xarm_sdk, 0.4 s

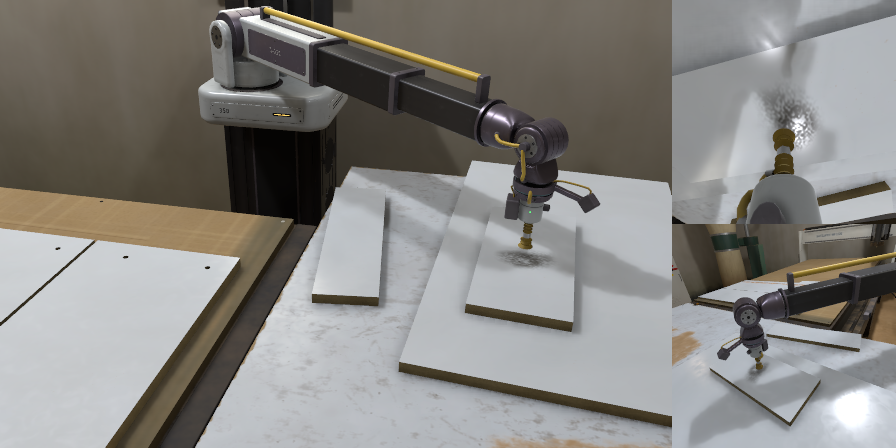R 607 697 43, 0 0 -100, 100 -8 0, 40. Camera 1667 613 621, -86 -21 -47, -23 97 0
arm.set_servo_cartesian([607.0, 696.9, 43.3, 179.9, -0.1, 85.6])
arm.set_gripper_position(850)

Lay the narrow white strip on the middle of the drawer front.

arm.set_servo_cartesian([595.4, 606.7, 59.2, 179.9, 0.0, 85.6])
